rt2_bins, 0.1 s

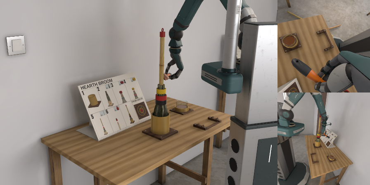R 433 239 288, 37 49 -79, -47 -63 -61, 12, tips 15 31 124, 21 57 125, 4 58 124. Base. Camera -1152 855 719, 92 -26 -30, -27 -96 0

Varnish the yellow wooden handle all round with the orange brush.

0 135 119 126 134 113 135 255 128 128 128 128 128 128 128 128 128 128 128 128
